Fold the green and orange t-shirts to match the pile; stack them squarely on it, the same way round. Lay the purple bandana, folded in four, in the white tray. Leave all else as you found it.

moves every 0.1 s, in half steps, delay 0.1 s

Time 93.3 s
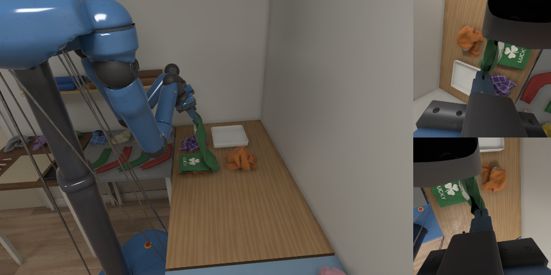C532 R481642515539590516591459507002e445629437 L478642541541591491409540487003e398632508

R476522497498500506500 L476522497500500507500
R475522498501500506500 L476522497
R478522498501500506500 L478522498500500504500
R487512499 L487512499
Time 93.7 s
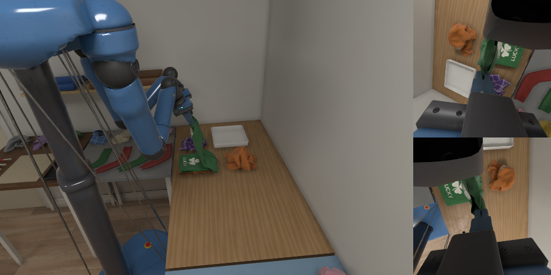C532 R476646515536592516592463507002e444630435 L473647540538592491408537487003e395633506

R496504500 L496504500
hold
hold
hold
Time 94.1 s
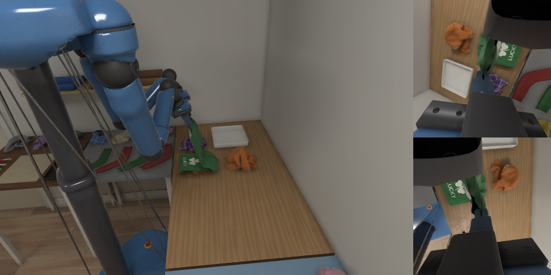C532 R474648515535592516593464507002e444630434 L472648540537593491407535487003e393633505

hold
hold
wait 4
R491500499501498503500 L491500499
R482500498501498506500 L481500497502500501500
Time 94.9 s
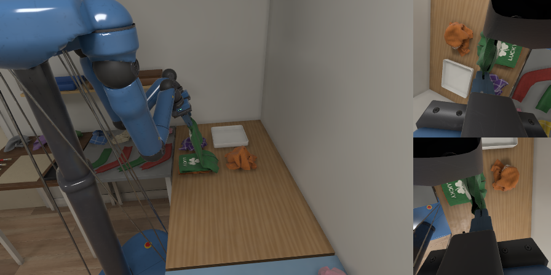C532 R474648515535592516593464507002e444630434 L472648540537593491407535487003e393633505

R478500498502500508500 L476500497503500499500
R478500498504500509500 L478500498
R478500498505498508500 L479500499
R479500499503498507500 L479500499503500499500
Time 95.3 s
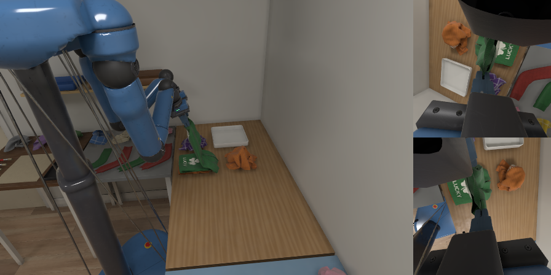C532 R470648514529594518595469508002e443630433 L467648540537593492408536488003e389634502

R479500499502498508500 L479500496
R479500496502498508500 L478500498503498499500
R478500498503500507500 L479500499
R478500498503500507500 L479500499
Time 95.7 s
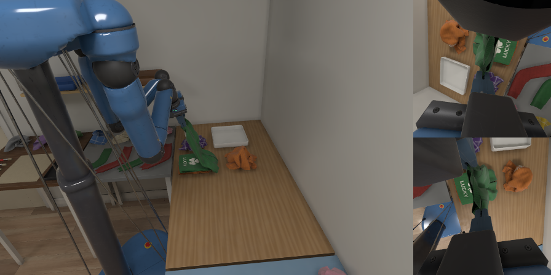C532 R465649514523595521596474508002e443631431 L462649539538592494408537488003e385634499

R478500498505498508500 L479500499503500499500
R481500497505498508500 L479502496
R481500497502498508500 L479502496
R479500499502500508500 L479500499
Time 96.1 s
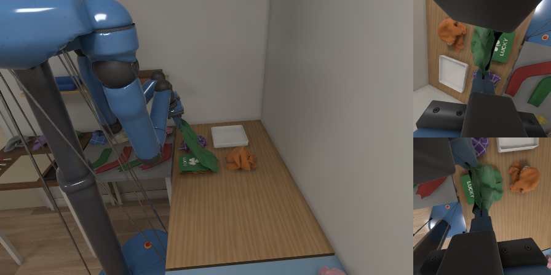C532 R460649513518595524597479508002e442631430 L457649539538592495408538489003e381634496

R479500499503500507500 L479500499503498499500
R479500499503498507500 L479500499
R478500498502498508500 L478500498503500499500
R478500498503498507500 L481500497
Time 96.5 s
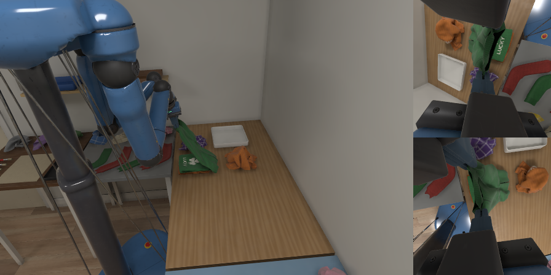C532 R456649513514596525598484509002e442632429 L454649538539592497408538488003e379634494

R488500497502500504500 L488500497
R497500501501500503500
R502500501
hold
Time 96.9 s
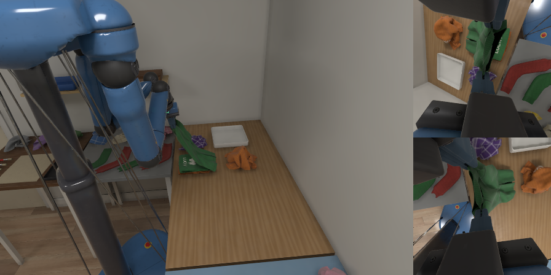C532 R453649512510596526599487509002e442632428 L451649538539592498408539489003e377634492

R500498500
hold
hold
hold
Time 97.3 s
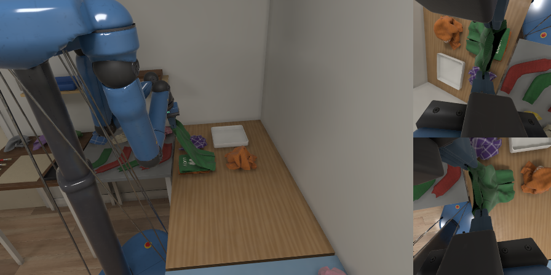C532 R454649513510596526599487509002e442632428 L451649538539592498408538489003e377634492

hold
hold
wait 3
R497494501 L497494501501500498500
R496490500502500501500 L493490500
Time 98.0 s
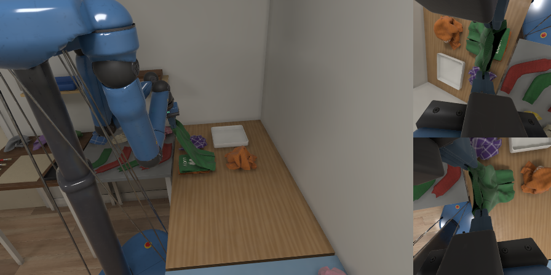C532 R453648513510596526599487509002e442632428 L451649538539592498409539489003e377634492

R494490498 L493490500501500498500
R494490498502500501500 L493490500501498498500
R494492501 L496492500501498498500
R494494501501500503500 L496494500501500498500
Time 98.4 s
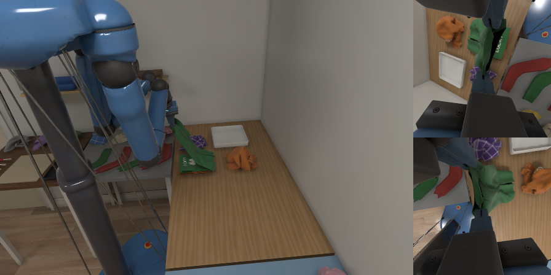C532 R452646513509596528599488509002e441632428 L449647538541591499409540489003e376634491

L497496501501500498500
R498498499 L498498499501500498500
L498500499500500500500
R498502499499500502500 L498502499498500503500
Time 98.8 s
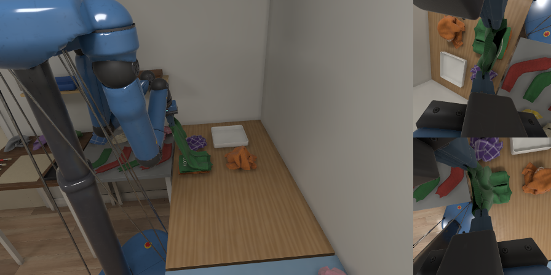C532 R452646513508596528599489509002e442632428 L449646538542591500410541489003e375634490

R500504500 L498504499498500506500
R500506500497500501500 L500506500498500506500
R500508500497498501500 L499510502498500506500
R500510500497498501500 L497512501497500508500
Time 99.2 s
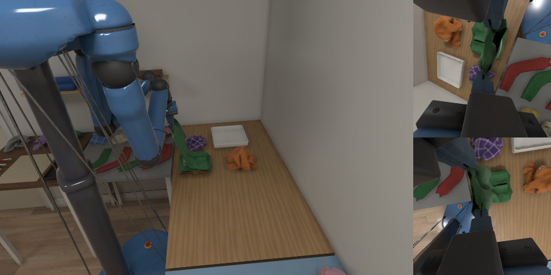C532 R451647513508596526599489510002e442632429 L448648538538593498408537489003e377634492

R500512500497500501500 L498512499497500508500
R498514499 L500514500498500506500
R498518499497500501500 L500516500498502506500
R500520500496500502500 L500518500498502506500
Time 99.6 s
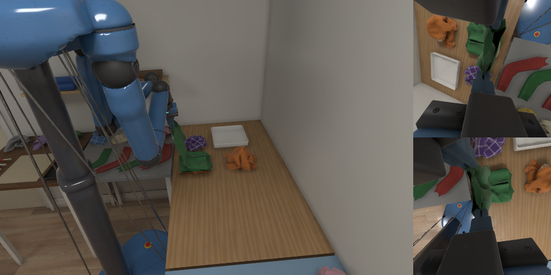C532 R451650513508597524599490510002e442632428 L448651538533594497406533489003e377634493

R500520500 L500520500498500506500
R500522500499500502500 L500522500498500506500
R500524500497500501500 L501524498498500506500
R501526498497500501500 L501526498498500506500
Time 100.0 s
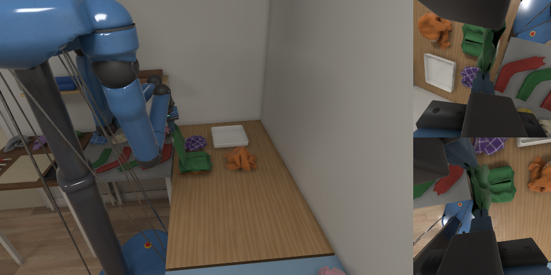C532 R451656513506597522599491510002e442632427 L449656538528596495405528489003e378634493

R502528501497500501500 L500530500497500505500
R502530501 L502530501497500505500
R502532501499500502500 L502532501498500506500
R501532498 L503530499498500506500
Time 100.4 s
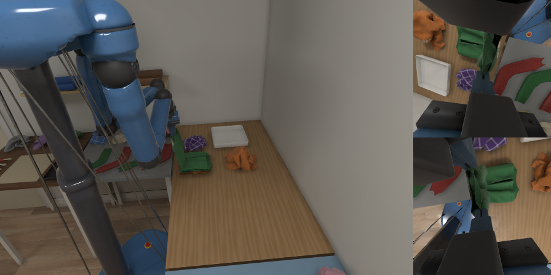C532 R452662513506598520599492510002e442632426 L449662538525597493404524488003e378634493

R501520498497500501500 L503518499
hold
L500500500
L498500499
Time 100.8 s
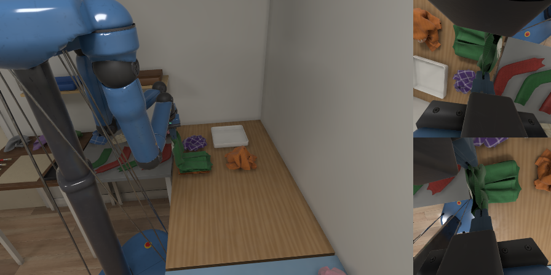C532 R452666513506598519599492510002e442632426 L449666538523597493403522488003e378634494

hold
hold
hold
hold
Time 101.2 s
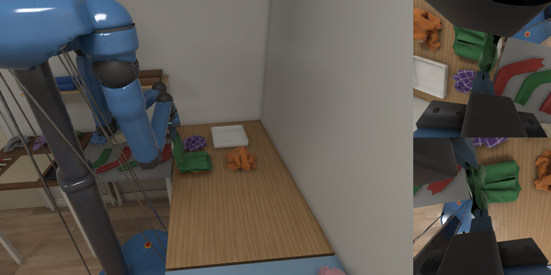C532 R452665513506598519599492510002e442632426 L449666538523597493403522488003e378634493

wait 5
R496506500 L496506500501500503500
R491512499499500502500 L494512498498500506500
R492514497 L494514498498500506500
R497512498499500502500 L496512500498500506500
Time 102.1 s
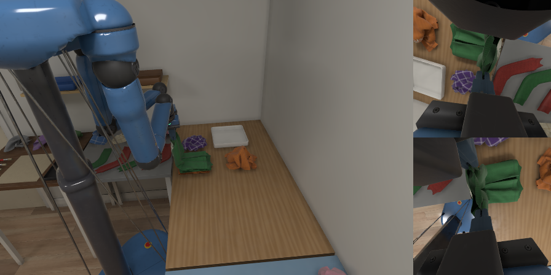C532 R451667513505598519599493510002e441632425 L448667538521598492403520488003e378634493

R498512499 L497512498498502506500
R500512500498500503500 L498512499498502506500
R504512500 L504512500498500506500
R511510502498500503500 L512510500498500506500
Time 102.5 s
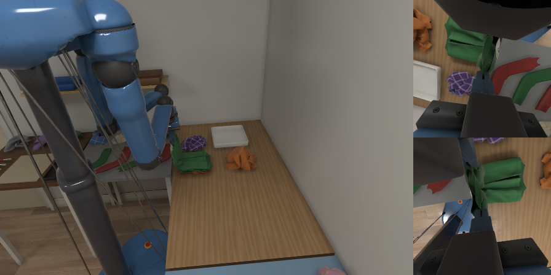C532 R451670512504598517599494510002e441632425 L448670538516598491402515489003e379634494

R519510500 L521510501498500506500
R528510501500500504500 L527510503500500507500
R534510503 L534508503501500506500
R537508502498498503500 L537508502500500504500
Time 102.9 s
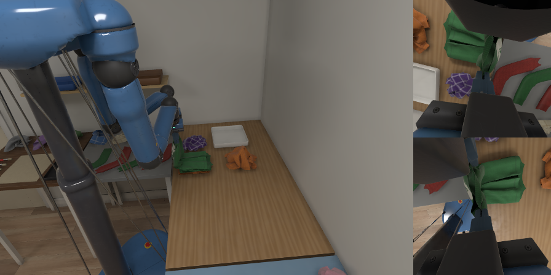C532 R457673513501599517599497510002e443632426 L454673538511599491401510489003e384634499

R535510501 L537510502498500506500
R534512503499500502500 L534512503498500506500
R532514501500500504500 L529514502500500504500
R529516502500500504500 L529516502500500504500
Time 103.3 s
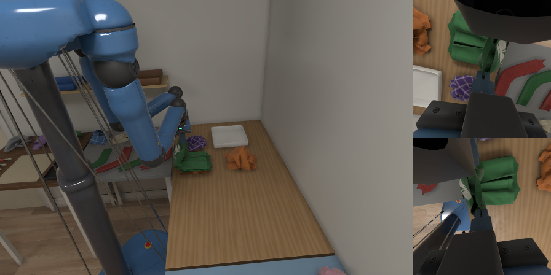C532 R463675513499599515599499511002e445632428 L461675539507599490401506489003e390634502

R528518501 L529518502501500506500
R529518502498500503500 L529518502501500506500
R529520502500500504500 L528520501500500504500
R531522500500500504500 L529522502500500504500
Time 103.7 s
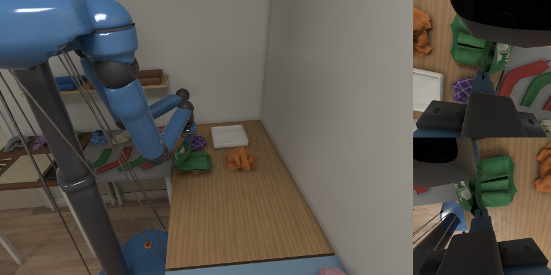C532 R470679514496599514599503511002e447631430 L467679539503599490401502489003e396633505

R528524501 L529524502500500504500
R527524503499500502500 L528524501500500504500
R528524501498500503500 L525524502500502504500
R525524502500500504500 L523524501500502507500
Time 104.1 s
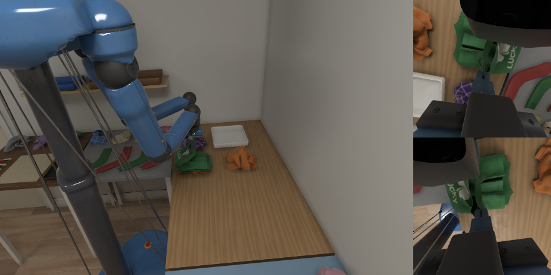C532 R477686514493599513599505511002e451630433 L474686540499599489401498490003e404631509

R523526501 L525524502
R523526501 L525526502
R522526502499500502500 L522526502502500501500
R522526502 L521526501503500502500
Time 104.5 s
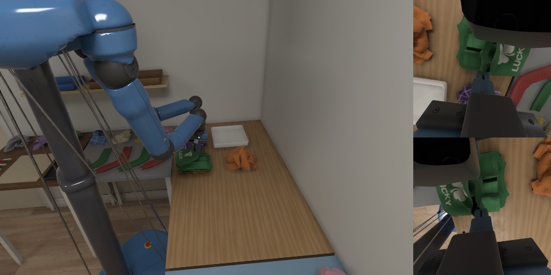C532 R482692515491599513599507511002e453629435 L480692540496599490401495490003e410628511

R521528501 L521528501502500504500
R521530501502500501500 L522530502
R521530501501500503500 L521530501502500501500
R521530501 L519530500502500501500
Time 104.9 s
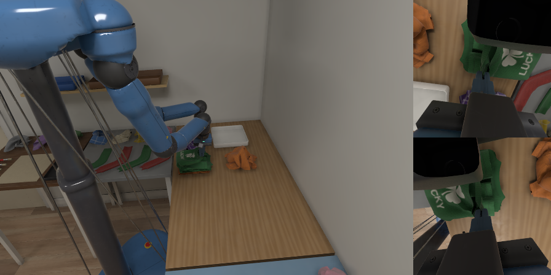C532 R487698515490599513599508511002e455628437 L484698541494599491401493490003e415626512

R518532502 L518532502501500503500
R516534501 L518532502501500503500
R516532501501500503500 L518532502503500502500
R516530501 L515532502
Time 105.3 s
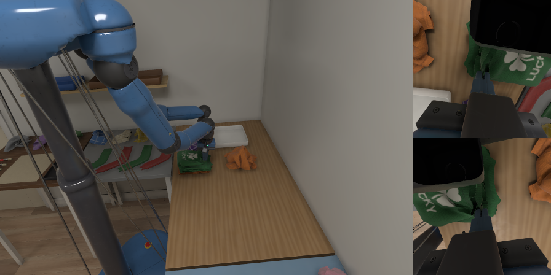C532 R491706516489599513599510511002e460625441 L488706541492599492401491490003e424622515

R510520499 L509520501
R503506499
hold
hold
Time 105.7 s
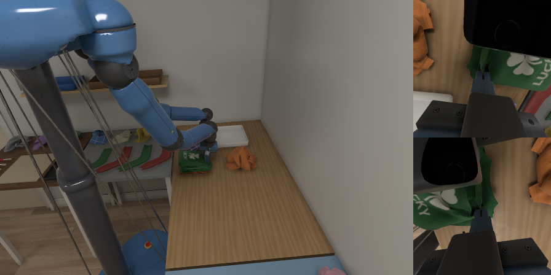C532 R493708516489598513599510511002e461624443 L490709541492599493401491490003e426620516

hold
hold
hold
R504500498497498498500 L503500502
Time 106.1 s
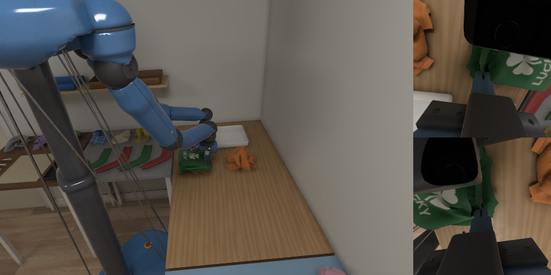C532 R492708516489598513599510511002e461624442 L489709541492599493401491490003e426620516

R505502496495498497500 L505500503503500499500
R503502495495500497500 L503502502
R503500495495500497500 L502502501503500499500
R505500496493500496500 L503500502504500498500
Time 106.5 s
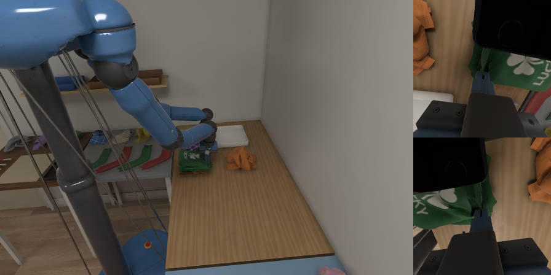C532 R493709515491599509599508511002e461623444 L490709542492600494401492490003e427620516

R504500498492500497510 L503500502504500498510
R502500497495500497507 L502500501503500499506
R501500498498500496514 L502500501501500498513
L500500500500500496500
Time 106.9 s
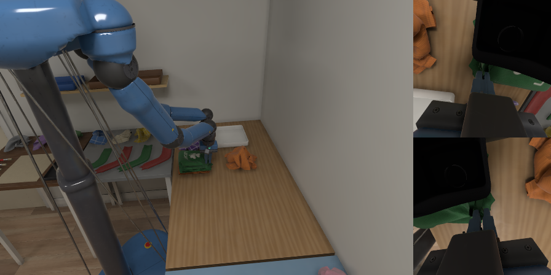C532 R494709514494600506599506511012e462623445 L491709542493600496401493490003e426620515

R498500499499500497512 L498500499500500496521
R498500499
R498500499498500496519 L498500499499500497519
R500500500498500492500 L500500500501500491500
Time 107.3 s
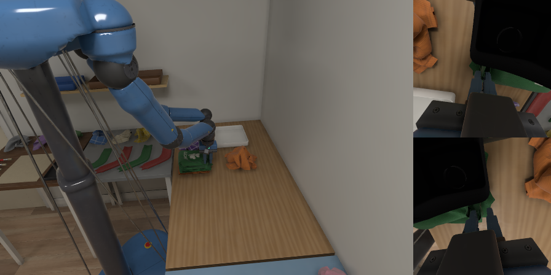C532 R494709514495600505599504511027e461623445 L491709542496600496401496490009e424621515

R500502500499500487500 L500502500503500488513
R498502499500502486500 L500502500502500485500
R497500501501500484505 L500502500502500485503
R500502500501500484500 L498502499502500485500
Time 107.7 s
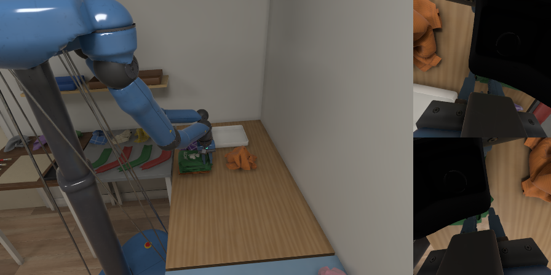C532 R494709514507600504599493511032e457625443 L491710542507600498401507490032e417626512

R502502501500500486500 L500502500502500485500
R503502502499500490500 L504502500
R506502502 L507500500500500496500
R512500500 L512500500
